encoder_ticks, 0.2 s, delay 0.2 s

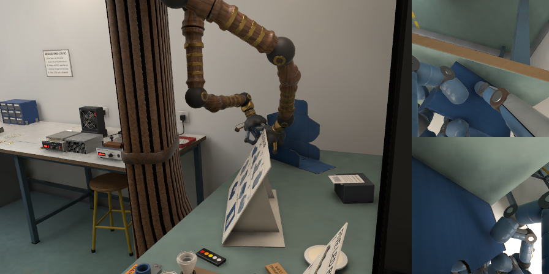R joints -14 63 -135 59 2 20 37, 409 316 42, -32 65 -69, -63 40 66, 14, tips 0 1 178, 32 0 131, 0 35 132, -34 0 133. L joints 81 -18 -24 101 24 -92 -116, 411 370 35, 37 -37 -85, -44 74 -51, 16, tips 0 0 179, 34 0 132, 2 -36 126, -98 -4 180. Torso joints 615. Base. Camera 308 -1533 629, -11 96 -27, 99 10 -5
1892,2762,511,2725,2072,2277,2471,14,0,1,178,32,0,131,0,35,132,-34,0,133,2964,1841,1777,3201,2316,1004,734,16,0,0,179,34,0,132,2,-36,126,-98,-4,180,615,0,0,2048

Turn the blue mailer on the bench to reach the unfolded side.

1893,2763,510,2723,2072,2280,2471,15,0,0,178,34,0,132,0,34,132,-34,0,133,2964,1833,1774,3199,2299,1023,740,15,0,0,178,34,0,133,0,-35,133,-104,0,178,613,0,0,2048
